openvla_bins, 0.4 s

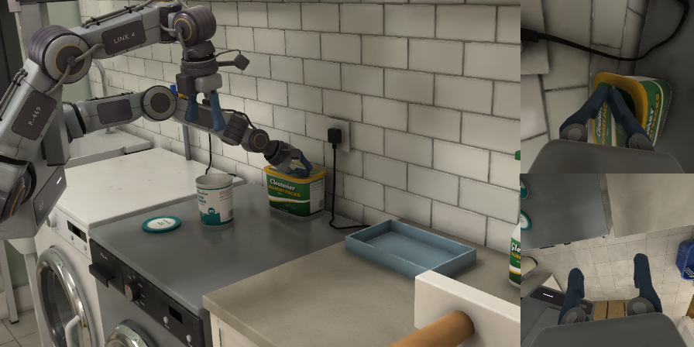R -103 -102 1238, 8 91 40, 65 26 -71, 72. L 127 -12 1796, 79 42 44, -49 87 6, 0. Base. Camera 678, -6 -95 -30

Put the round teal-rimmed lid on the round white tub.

128 128 128 128 128 128 255 107 99 111 128 128 128 3 128 128 128
